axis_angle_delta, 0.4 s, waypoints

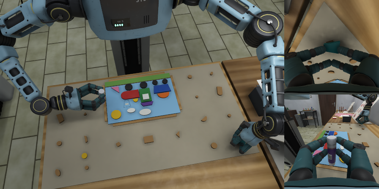R 293 -164 112, -16 97 -17, 99 16 0, 16, tips 19 -16 131, 19 17 130, -19 17 131, -19 -16 130. L 538 350 20, -14 -12 -98, 66 -75 0, 22, tips 19 19 108, 19 -19 108, -19 -7 108, -19 6 109. Base. Camera 723 -53 805, -50 7 -86, 17 99 -2

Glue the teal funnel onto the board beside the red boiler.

right position: 0.0 0.0 0.0; gripper: 0.1; thumb: -0.1 2.3 -1.1; index: 0.1 -3.4 -2.0; middle: 0.1 -3.7 -2.4; ring: 0.1 3.6 -2.3
left position: -4.3 -7.7 2.8; rotation: 0.02 -0.01 1.00 8.5; gripper: 0.7; thumb: 0.0 -0.2 -0.1; index: 0.0 0.2 -0.1; middle: 0.0 0.3 -0.2; ring: 0.0 -0.3 -0.1
base: 0.0 0.0 0.0
